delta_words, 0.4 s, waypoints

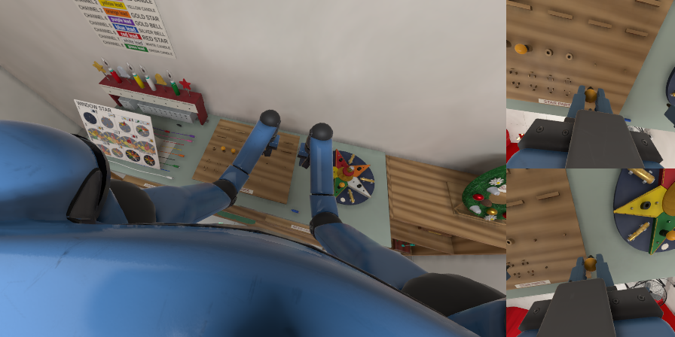R 239 726 396, 0 100 0, 96 0 -27, 22. L 63 725 455, 0 100 0, 96 0 -27, 22. Base. Camera 881, 0 89 45, 100 0 0

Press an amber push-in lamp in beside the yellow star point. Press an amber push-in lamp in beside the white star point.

R right 0 close 22 L right 0 close 22 B500389501
